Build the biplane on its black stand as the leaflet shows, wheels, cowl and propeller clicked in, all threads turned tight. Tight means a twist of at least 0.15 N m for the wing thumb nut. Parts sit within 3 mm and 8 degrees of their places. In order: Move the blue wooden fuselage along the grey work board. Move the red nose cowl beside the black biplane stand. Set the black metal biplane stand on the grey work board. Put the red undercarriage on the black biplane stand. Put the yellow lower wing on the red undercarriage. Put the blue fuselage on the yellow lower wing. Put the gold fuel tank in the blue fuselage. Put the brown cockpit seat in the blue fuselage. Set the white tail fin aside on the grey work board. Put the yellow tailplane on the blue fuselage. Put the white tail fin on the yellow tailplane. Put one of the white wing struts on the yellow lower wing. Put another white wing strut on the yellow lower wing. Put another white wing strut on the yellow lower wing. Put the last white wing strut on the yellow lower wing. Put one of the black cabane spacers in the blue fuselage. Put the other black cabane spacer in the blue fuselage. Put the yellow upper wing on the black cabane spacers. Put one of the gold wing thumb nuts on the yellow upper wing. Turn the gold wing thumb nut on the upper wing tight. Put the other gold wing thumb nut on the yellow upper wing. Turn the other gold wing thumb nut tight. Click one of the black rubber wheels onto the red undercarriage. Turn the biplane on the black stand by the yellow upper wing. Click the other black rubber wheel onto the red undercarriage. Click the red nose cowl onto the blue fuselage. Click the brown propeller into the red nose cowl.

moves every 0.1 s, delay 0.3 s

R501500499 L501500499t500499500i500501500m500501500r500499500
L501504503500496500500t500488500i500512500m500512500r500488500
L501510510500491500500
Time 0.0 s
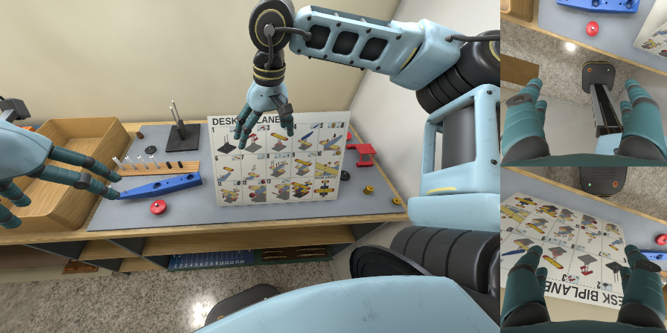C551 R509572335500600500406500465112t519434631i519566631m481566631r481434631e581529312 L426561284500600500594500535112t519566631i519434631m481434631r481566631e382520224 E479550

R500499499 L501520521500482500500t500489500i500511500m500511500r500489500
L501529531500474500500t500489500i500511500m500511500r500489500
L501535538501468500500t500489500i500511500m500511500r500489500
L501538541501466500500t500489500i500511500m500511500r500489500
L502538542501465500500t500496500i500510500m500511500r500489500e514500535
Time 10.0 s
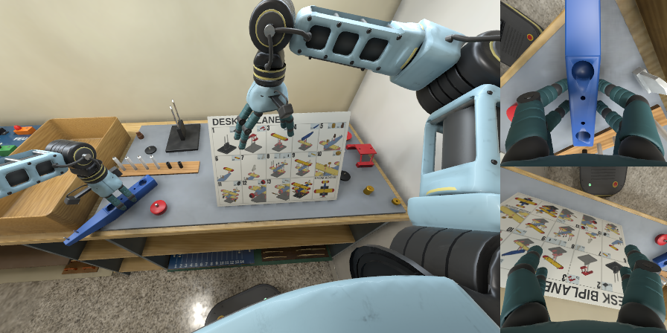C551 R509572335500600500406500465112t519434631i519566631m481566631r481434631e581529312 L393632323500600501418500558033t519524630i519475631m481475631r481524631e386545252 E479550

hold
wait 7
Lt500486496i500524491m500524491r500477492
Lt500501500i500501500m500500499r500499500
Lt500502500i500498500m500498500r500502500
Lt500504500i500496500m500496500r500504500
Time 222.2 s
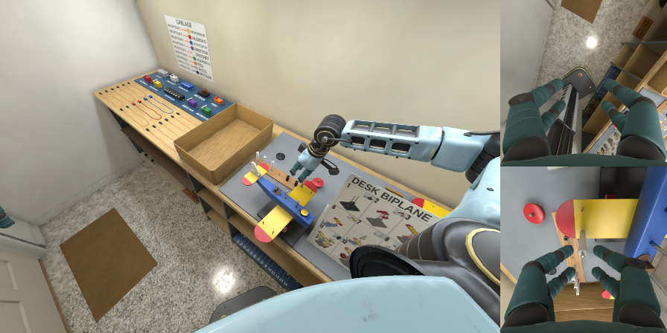C551 R547629347489599511427499431028t519478631i519522631m481521631r481478631e610554293 L389571271500600500527500596056t519536631i519464631m481464631r481536631e375544201 E479550

R470470545501496501500
R465486552501496501500e460495542
R464506553501496501500
R467524551502496500500
R471538546502496500500
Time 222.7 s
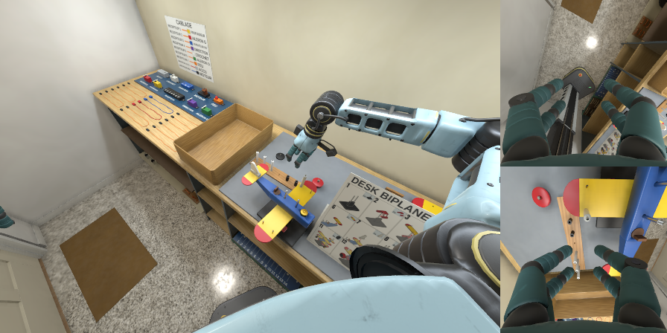C550 R540615359488599510430499429030t519477631i519523631m481523631r481477631e600552304 L389571271500600500527500596056t519536631i519464631m481464631r481536631e375544201 E479550

R474545540503497501500
R479546532502497501500
R485543524
R492535514502499500500
R497525506
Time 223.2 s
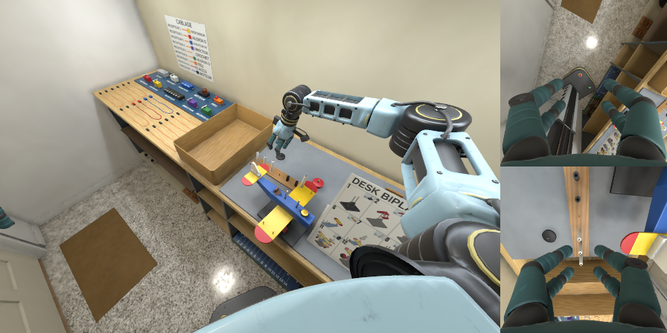C551 R528626379487599510434499425030t519477631i519523631m481523631r481477631e583556315 L389571270500600500527500596056t519536631i519464631m481464631r481536631e375544200 E479550

R500514500
hold
hold
hold
R501500500
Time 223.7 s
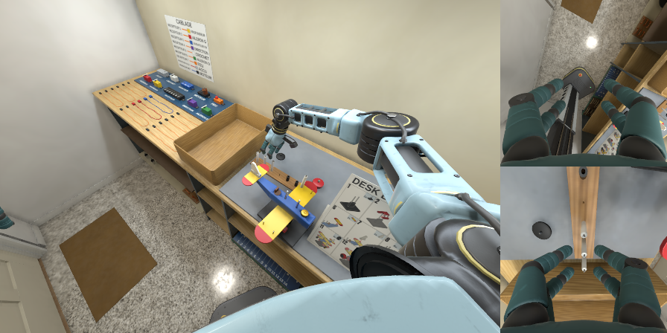C551 R523640385487598511435500424030t519477631i519523631m481523631r481477631e573563319 L389571270500600500527500596056t519536631i519464631m481464631r481536631e375544200 E479550

hold
hold
R502507497
R503514496
R503522496
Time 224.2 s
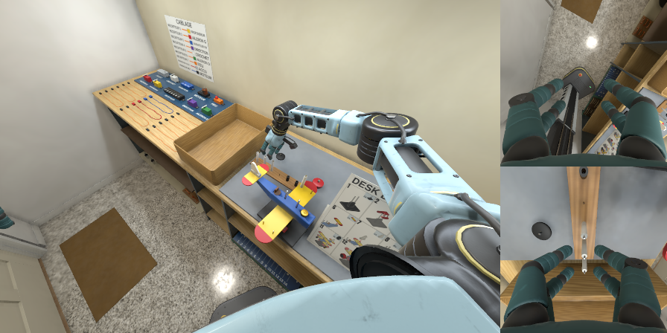C551 R523640385487598511435500424030t519477631i519523631m481523631r481477631e572563319 L389571270500600500527500596056t519536631i519464631m481464631r481536631e375544200 E479550

R502525497
R501523498
R501517499
R501509499
hold
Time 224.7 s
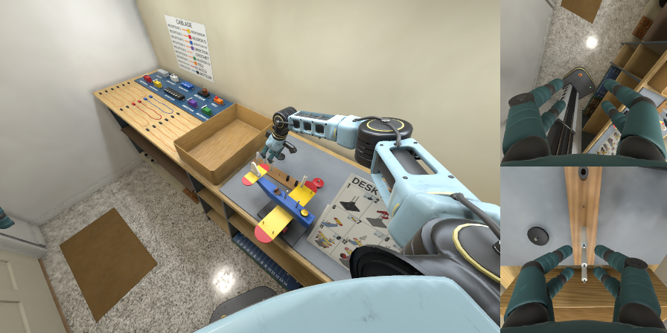C551 R524648385487598511435500424030t519477631i519523631m481523631r481477631e570567318 L389571270500600500527500596056t519536631i519464631m481464631r481536631e375544200 E479550

hold
hold
R500499499t500505500i500494500m500495500r500504500
hold
Rt500505500i500494500m500495500r500504500
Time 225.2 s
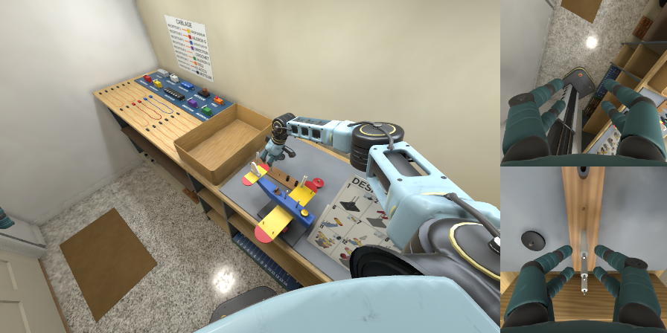C551 R524652385487598511435500424030t519477631i519523631m481523631r481477631e570568318 L389571270500600500527500596056t519536631i519464631m481464631r481536631e375544200 E479550

Rt500505500i500494500m500495500r500504500
Rt500505500i500494500m500495500r500504500
Rt500505500i500494500m500495500r500504500
Rt500505500i500494500m500495500r500504500
Rt500501500i500499500m500495500r500504501
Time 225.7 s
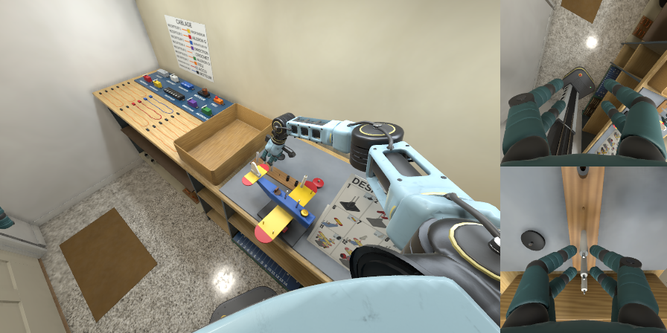C551 R524652385487598511435500424013t519485631i519514631m481516631r481483631e570568318 L389571270500600500527500596056t519536631i519464631m481464631r481536631e375544200 E479550

Rm500495500r500504500
Ri500499499m500495500r500505500
Rm500495500r500505500
Rm500495500r500505500
Rr500505500
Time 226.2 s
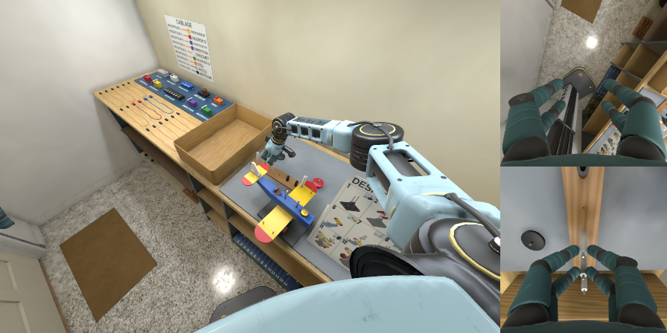C551 R524652385487598511435500424010t519487631i519513632m481509631r481489631e570568318 L389571270500600500527500596056t519536631i519464631m481464631r481536631e375544200 E479550

Rt500503499i500495499m500497499r500503499
Rt500507497i500489496m500491495r500509496
Rt500511495i500484492m500485491r500514492
Rt500511495i500483492m500484491r500515492
hold
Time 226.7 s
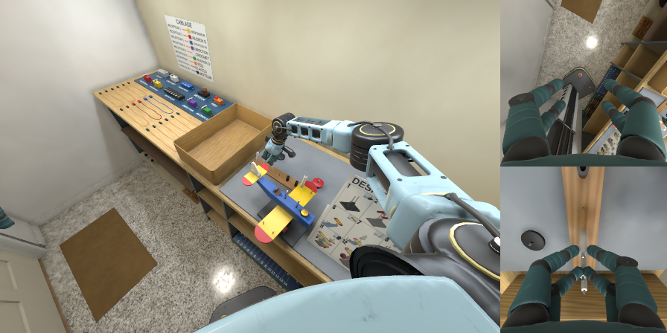C551 R524652385487598511435500424008t519487631i519512632m481505631r481493631e570568318 L389571270500600500527500596056t519536631i519464631m481464631r481536631e375544200 E479550

hold
hold
R500486498
R501470498
R502449496500498500500
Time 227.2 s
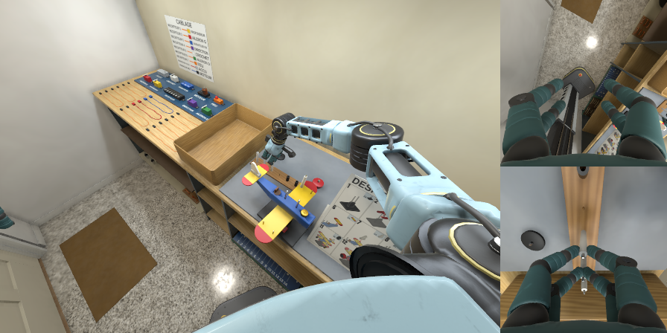C551 R524652385487598511435500424006t519488630i519511631m481504631r481493631e570568318 L389571270500600500527500596056t519536631i519464631m481464631r481536631e375544200 E479550

R505434493500496499500
R506425491500494499500e522466497
R506422490499493499500e519465496
R506421489499493500500
R507423487499492499500
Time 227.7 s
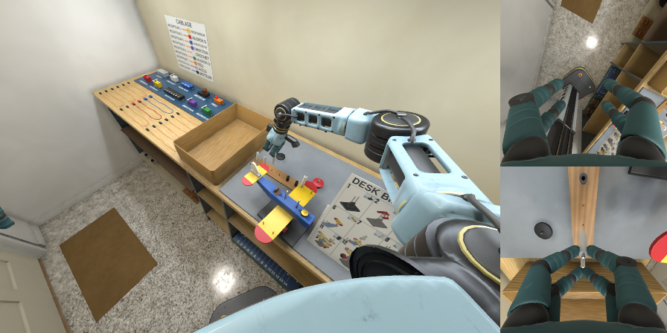C551 R525630383487598512438501421006t519488630i519511631m481504631r481493631e578558317 L389571270500600500527500596056t519536631i519464631m481464631r481536631e375544200 E479550

R513427480499488499500
R519436470499482499500
R528455457498474499500
R534476448498469499500
R538491442498466499500
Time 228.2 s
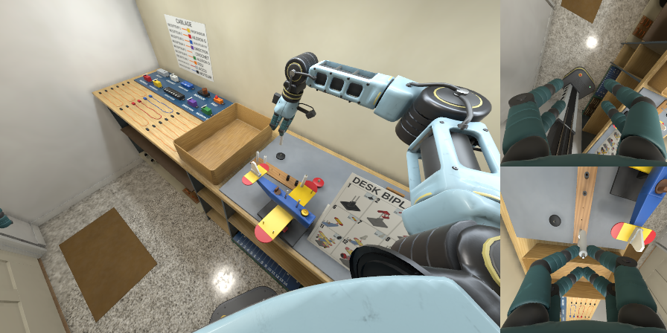C551 R529597376486599509451501413006t519488630i519511631m481504631r481493631e588546313 L389571270500600500528500596056t519536631i519464631m481464631r481536631e375544200 E479550

R538498441498465499500
R538506441498464500500
R536516442498465501500
R531535450498469501500
R525551460499475501500
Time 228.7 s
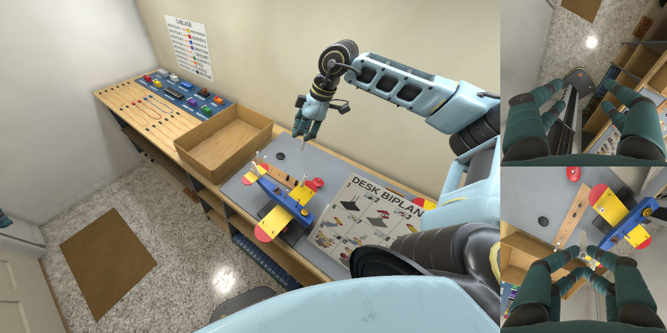C551 R542591355485599502493501400006t519488630i519511631m481504631r481493631e602546301 L389570271500600500527500596056t519536631i519464631m481464631r481536631e375544201 E479550

R517558473499482501500
R511555482499488501500
R506544490499493500500
R503532495
R501518497
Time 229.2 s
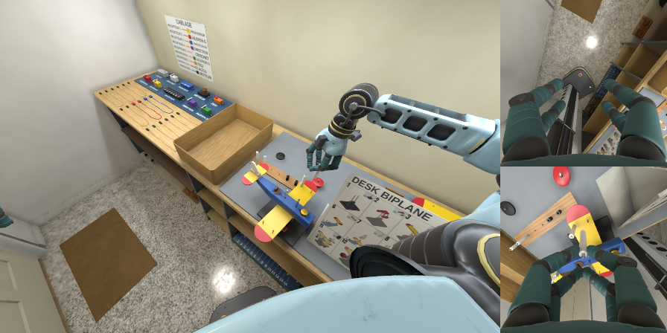C550 R553610337484599495532500405006t519488630i519511631m481504631r481493631e614551285 L389570271500600500528500596056t519536631i519464631m481464631r481536631e375544201 E479550

R501507498
hold
hold
hold
hold
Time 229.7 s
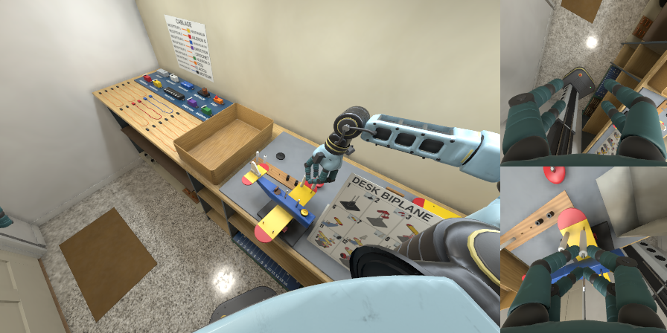C551 R554621335484599493537499407006t519488630i519511631m481504631r481493631e615553284 L389570271500600500527500596056t519536631i519464631m481464631r481536631e375544201 E479550

hold
hold
R499499499
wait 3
R501500499
R501502499500500501500
R502504498
R502506498499500501500
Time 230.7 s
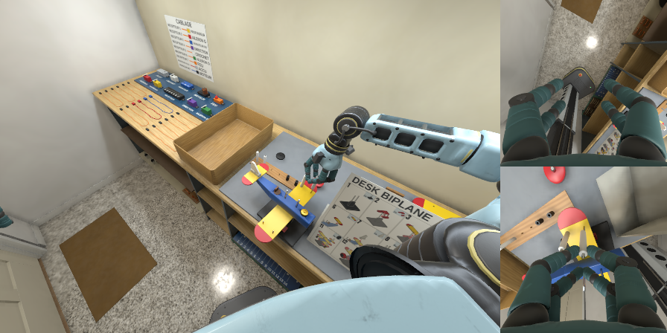C551 R554620335484599493536500407006t519488630i519511631m481504631r481493631e615553284 L389570271500600500527500596056t519536631i519464631m481464631r481536631e375544201 E479550

R502506498
R501506498
R501506499
R500506499
R500505499
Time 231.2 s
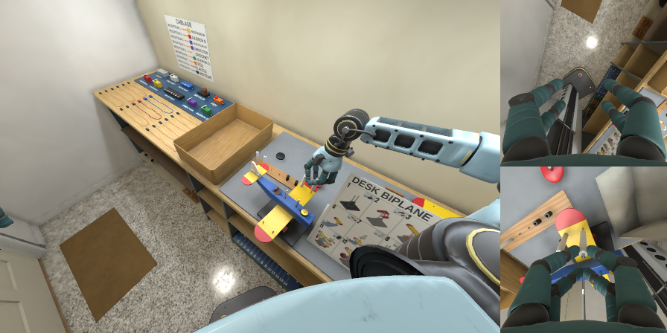C551 R555623334483598492536499407006t519488630i519511631m481504631r481493631e615553284 L389570271500600500527500596056t519536631i519464631m481464631r481536631e375544201 E479550

R500505499
R501506499
R501506499t500510497i500483492
R500506499
R500506499
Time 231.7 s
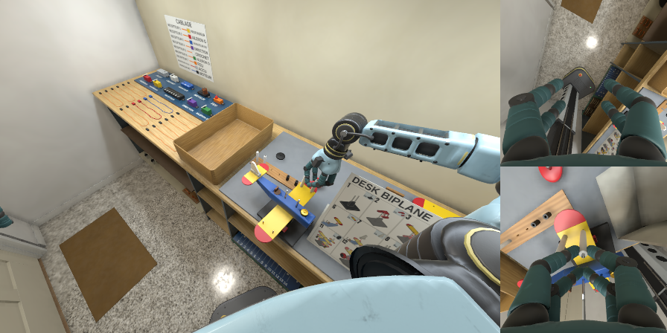C551 R555626334483598492536499407006t519488630i519511631m481504631r481493631e615553284 L389570271500600500527500596056t519536631i519464631m481464631r481536631e375544201 E479550

R500506499
R501505498
hold
hold
R500500499
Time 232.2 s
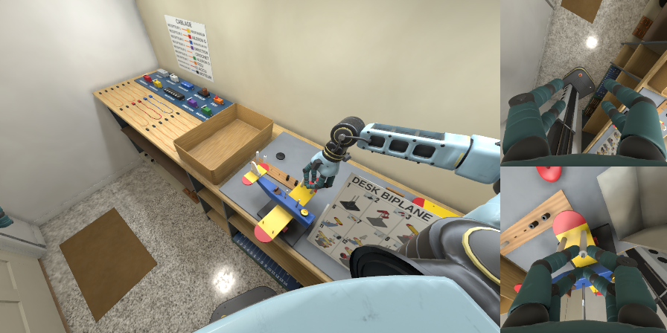C551 R555628334483598492537499407006t519488631i519511631m481504631r481493631e614553285 L389570271500600500527500596056t519536631i519464631m481464631r481536631e375544201 E479550

hold
hold
Rt500507497i500489495m500490495r500510495
Rt500502499i500497499m500498499r500502499
Rt500498500i500502500m500502500r500498500
Rt500496500i500503500m500504500r500497500
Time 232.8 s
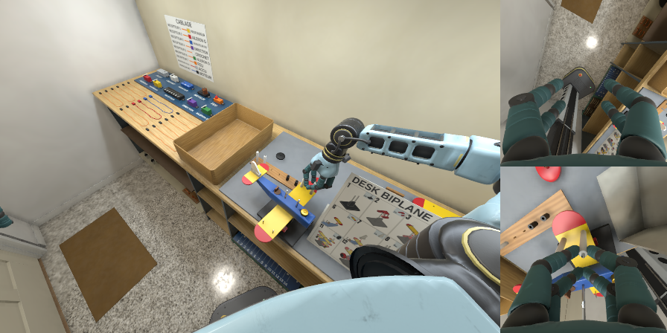C551 R555629334483598492536499407006t519488631i519511631m481504631r481493631e614553285 L389570271500600500527500596056t519536631i519464631m481464631r481536631e375544201 E479550

Rt500493500i500506500m500509500r500492500
Rt500490500i500510500m500514500r500488500
Rt500495500i500507500
Rm500508500
Ri500501500
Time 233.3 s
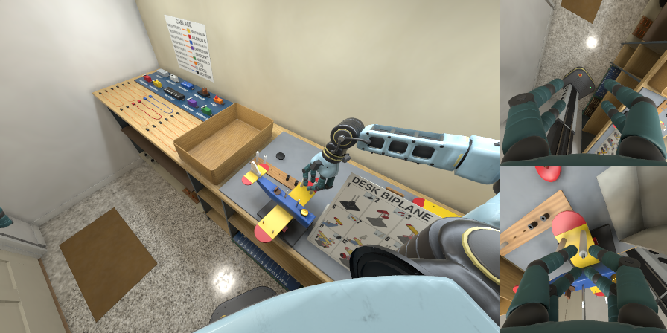C551 R555629334483598492536499407021t519481631i519518631m481513631r481486631e614553285 L389570271500600500527500596056t519536631i519464631m481464631r481536631e375544201 E479550

hold
hold
hold
R500486499t500498500i500502500m500502500r500498500
R498472503501502501500
R487463518502510502500m500502500
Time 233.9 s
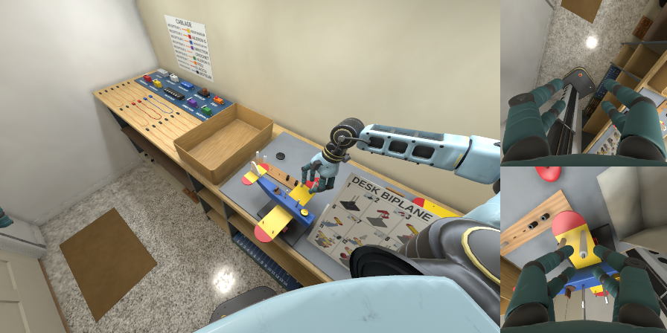C551 R555629334483598492536499407026t519479631i519521631m481521631r481479631e614553285 L389570271500600500527500596056t519536631i519464631m481464631r481536631e375544201 E479550

R475462535504520504500e490495520
R465469549505528506500e483494531
R461478557506532508500e478495535
R459489559505533510500e475497535
R459499559505533512500e472499535
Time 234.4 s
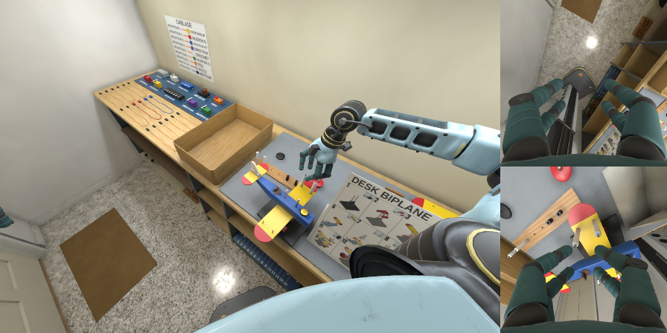C550 R548616345479598500517504402030t519477631i519523631m481523631r481477631e611552290 L389571271500600500527500596056t519536631i519464631m481464631r481536631e375544201 E479550

R459513557504532513500
R460526556504531513500
R461536556503530514500
R463541554503529515500
R468542547503525514500
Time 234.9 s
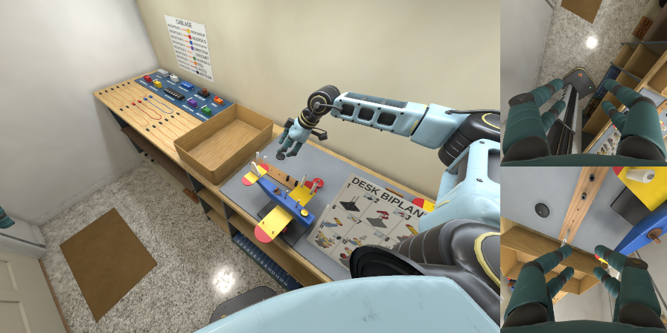C551 R531616369468593517473508404030t519477631i519523631m481523631r481477631e602552302 L389571271500600500527500596056t519536631i519464631m481464631r481536631e375544201 E479550

R474540537502520512500
R485534523502513508500
R493527510
R499517502
R501509499501501500500
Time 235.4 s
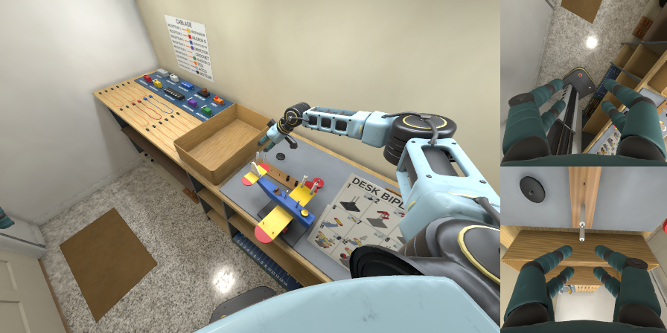C551 R516634391459585532437499422030t519477631i519523631m481523631r481477631e582562315 L389571270500600500527500596056t519536631i519464631m481464631r481536631e375544200 E479550

hold
hold
hold
R502507498
R504514496
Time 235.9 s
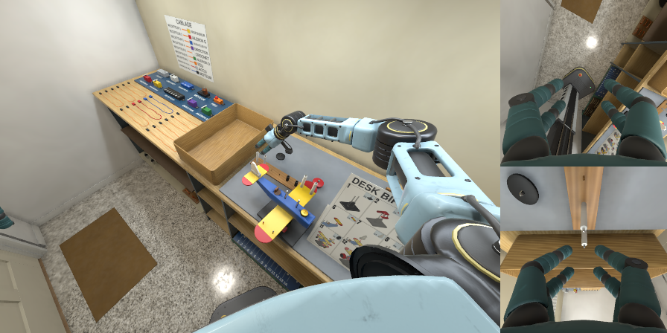C551 R515639392459585534435500424030t519477631i519523631m481523631r481477631e580564315 L389571271500600500527500596056t519536631i519464631m481464631r481536631e375544200 E479550

R504522496
R503525497
R501524498
R501518499
hold
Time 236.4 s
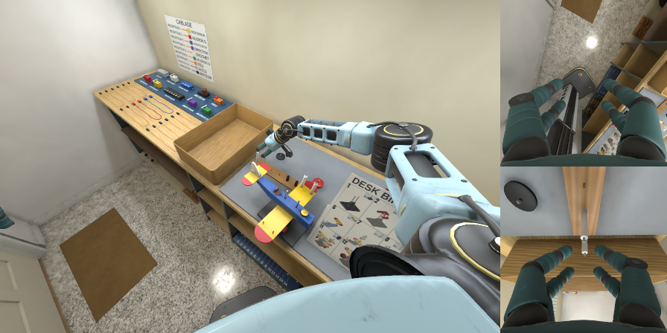C551 R516645391459585534435500424030t519477631i519523631m481523631r481477631e579567315 L389571271500600500527500596056t519536631i519464631m481464631r481536631e375544200 E479550

hold
R501500499
hold
hold
Rt500505500i500494500m500495500r500505500
hold
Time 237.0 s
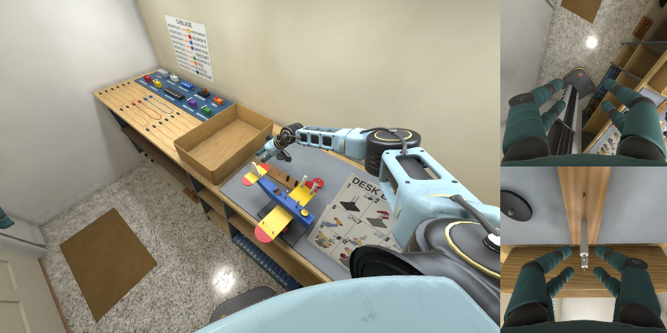C551 R516650391459585534435500424030t519477631i519523631m481523631r481477631e578570315 L389571270500600500527500596056t519536631i519464631m481464631r481536631e375544200 E479550

R500499498t500505500i500494500m500495500r500505500
Rt500505500i500494500m500495500r500505500
Rt500505500i500494500m500495500r500505500
Rt500505500i500494500m500495500r500505500
Rt500505500i500494500m500495500r500505500
Rt500505500i500494500m500495500r500505500
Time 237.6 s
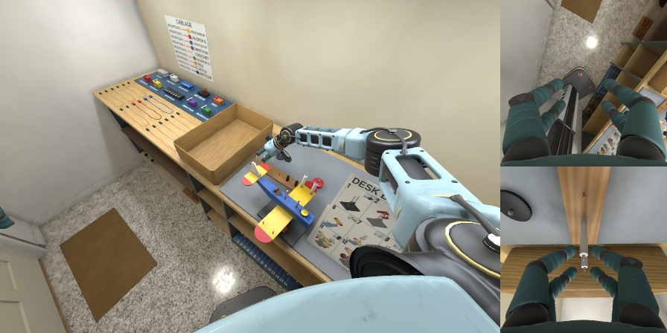C551 R516650391459585534435500424016t519484631i519516631m481517631r481483631e578570315 L389571271500600500527500596056t519536631i519464631m481464631r481536631e375544200 E479550

Rt500500499i500499499m500495500r500505500
Rt500499499m500495500r500505500
R501500499m500495500r500505500
Rm500495500r500505500
Rt500505499i500492498m500495498r500505498
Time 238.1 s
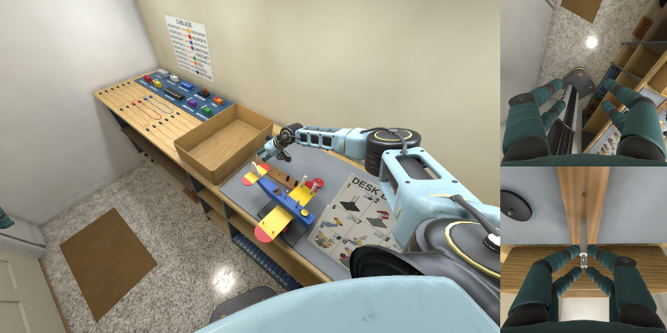C551 R516650391459585534435500424009t519487632i519512632m481510631r481490631e578570315 L389571271500600500527500596056t519536631i519464631m481464631r481536631e375544200 E479550

Rt500509497i500487495m500490494r500510494
Rt500511495i500483492m500486491r500514491
hold
Rt500511496i500483492m500486493r500514493
hold
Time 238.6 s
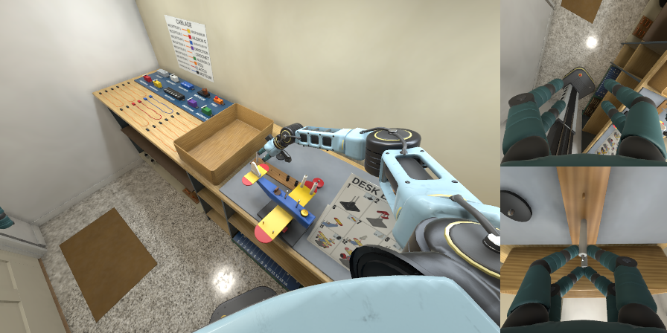C551 R516650391459585534435500424007t519488631i519511631m481506630r481494630e578570315 L389571271500600500527500596056t519536631i519464631m481464631r481536631e375544200 E479550

hold
hold
hold
hold
R500486498500500499500
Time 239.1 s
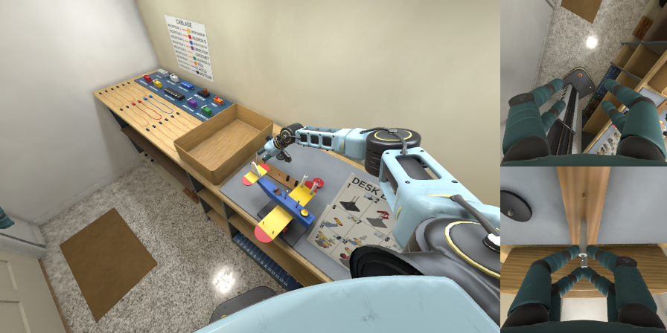C551 R516650391459585534435500424006t519488631i519511631m481506630r481495630e578570315 L389571271500600500527500596056t519536631i519464631m481464631r481536631e375544200 E479550

R500471497500499499500
R500450494500495497500
R500436491500490495500e515468500
R499426488500486492500
R499424485499483491500
R499427480499479490500
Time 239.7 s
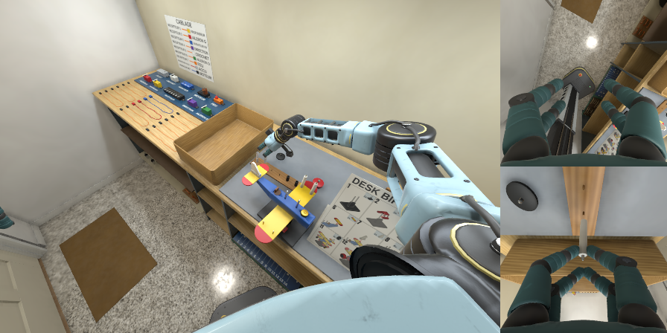C551 R516636390461586533439502421006t519488631i519511631m481506630r481495630e583562315 L389571270500600500527500596056t519536631i519464631m481464631r481536631e375544200 E479550

R499433474499476490500
R498450465498473489500
R498469457497470489500
R497485452497468489500
R497494450496468490500
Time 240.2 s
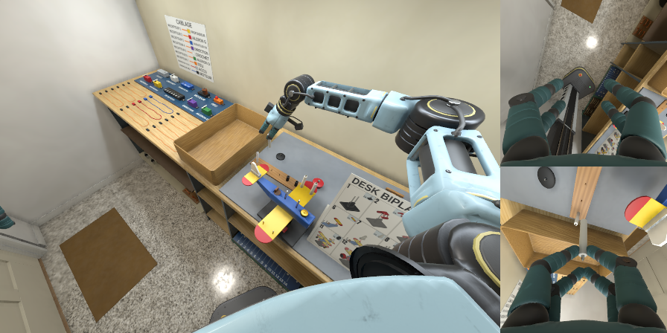C551 R516607380466592521467509406006t519488631i519511631m481506630r481495630e588550313 L389571271500600500527500596056t519536631i519464631m481464631r481536631e375544200 E479550

R498499449495468492500
R498500448495467493500
R498500448495467495500e501496499
R497499448494467496500
R497499448493467497500
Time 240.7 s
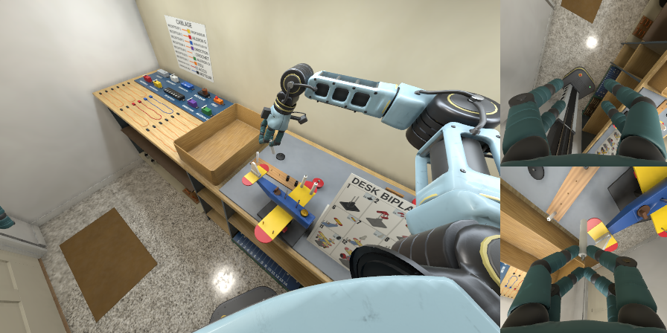C551 R514603359474597501515506401006t519488631i519511631m481506630r481495630e590548312 L389571271500600500527500596056t519536631i519464631m481464631r481536631e375544200 E479550

R497499448492466498500
R498500449492466499500
R498500449492467501500
R498500448491467502500
R498501448490468503500
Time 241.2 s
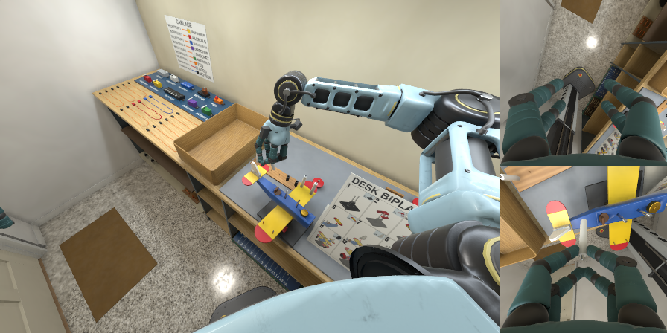C551 R513603336483597482561496421006t519488631i519511631m481506630r481495630e591548311 L389571271500600500527500596056t519536631i519464631m481464631r481536631e375544201 E479550

R497503450489468504500
R498507454489468506500
R498514460489469507500
R499521466488470508500e490511506
R499528473489474508500
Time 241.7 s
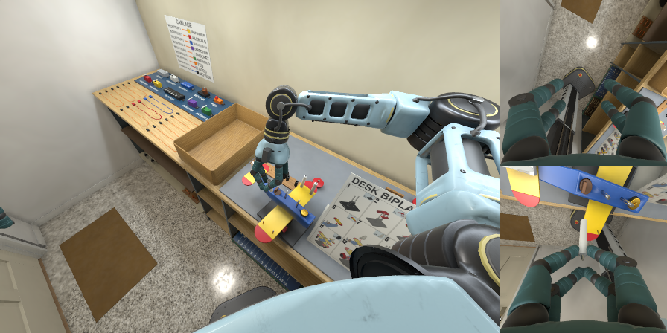C551 R512604317491593465589491454006t519488631i519511631m481506630r481495630e590549312 L389571271500600500527500596056t519536631i519464631m481464631r481536631e375544201 E479550

R500533480491478507500
R500531488494486505500
R501526494
R501516498
hold
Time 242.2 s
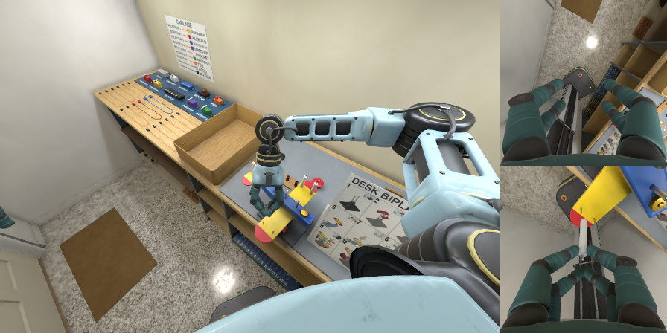C551 R511616303499585448600498496006t519488631i519511631m481506630r481495630e585556315 L389571271500600500527500596056t519536631i519464631m481464631r481536631e375544201 E479550

hold
Rt500511495i500484493
hold
R501500499
R501502499500500502500
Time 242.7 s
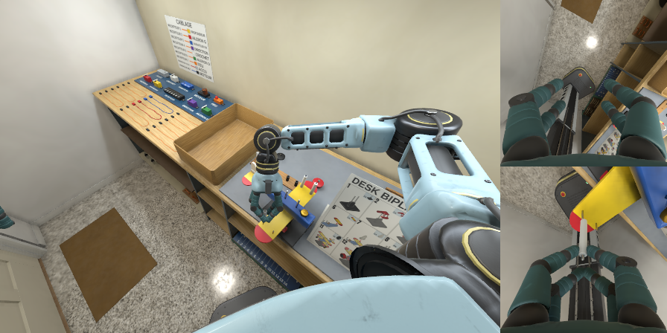C551 R511620303500585447600499498006t519488631i519511631m481506630r481495630e585558315 L389571271500600500527500596056t519536631i519464631m481464631r481536631e375544201 E479550

R502504500500500503500
R502505500
R501506500
R501506499501500501500
R500506499
